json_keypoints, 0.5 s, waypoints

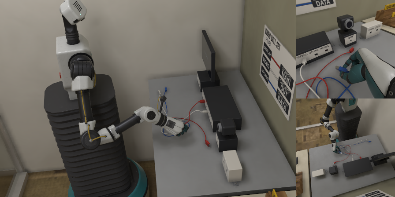R 474 -354 59, 54 41 -73, 59 -81 -2, 3, tips 16 34 124, 16 59 125, 6 44 68, -10 41 60, -21 40 54. Base. Camera 99 -1639 1192, 13 81 -57, 97 -22 -10
{"arm": {"points": [408.9, -403.4, 147.5, 467.3, -345.2, 59.6, 480.6, -363.6, 59.1], "thumb": [16.2, 33.8, 124.4], "index": [15.8, 58.8, 124.7], "middle": [6.1, 44.1, 67.9], "ring": [-10.3, 41.4, 60.0], "little": [-21.3, 40.5, 54.4]}, "base": [0.0, 0.0, 0.000]}

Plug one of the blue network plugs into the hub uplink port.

{"arm": {"points": [428.3, -408.3, 134.0, 490.5, -331.9, 64.9, 499.5, -348.3, 57.7], "thumb": [15.2, 37.2, 122.8], "index": [16.8, 55.3, 124.1], "middle": [5.9, 44.2, 67.3], "ring": [-10.4, 41.8, 59.3], "little": [-20.9, 40.5, 54.0]}}
